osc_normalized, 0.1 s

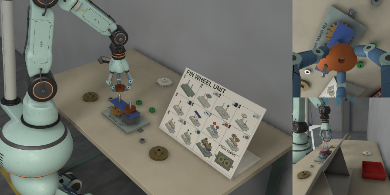R 298 -91 1007, 0 0 -100, 100 0 0, 48, tips 0 -31 146, 28 16 146, -28 17 146. Base. Camera -530 -1317 1883, 53 66 -54, 78 -62 1

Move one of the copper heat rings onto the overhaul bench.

[0.113, 0.047, -0.022, 0.000, 0.000, 0.000, 0.52, 0.000, 0.000, 0.000, 0.000, 0.000, 0.000, 0.000, 0.000, 0.000, 0.000, 0.000, 0.000]
